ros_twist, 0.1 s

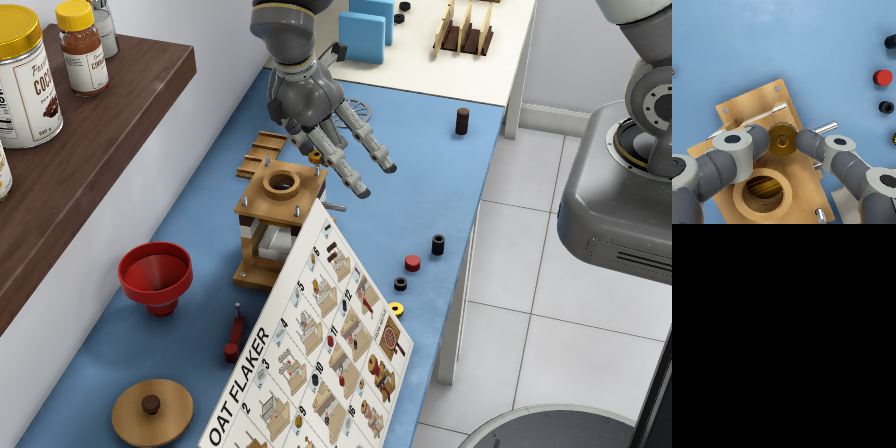R 562 22 195, -7 -19 -98, -94 34 0, 19, tips 0 -23 175, 30 126 155, 0 19 177, -30 125 157. Base. Camera 89 1090 1098, 28 -68 -67, -93 -38 -1

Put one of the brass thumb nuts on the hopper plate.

twist: {linear: {x: -0.005, y: -0.005, z: -0.039}, angular: {x: 0.00, y: 0.00, z: 0.00}}
gripper: {position: 0.004}
thumb: {thumb_x: 0.000, thumb_y: 0.000, thumb_z: 0.000}
index: {index_x: 0.000, index_y: 0.000, index_z: 0.000}
middle: {middle_x: 0.000, middle_y: 0.000, middle_z: 0.000}
ring: {ring_x: 0.000, ring_y: 0.000, ring_z: 0.000}
cmd_vel: {linear: {x: 0.000, y: 0.000}, angular: {z: 0.00}}
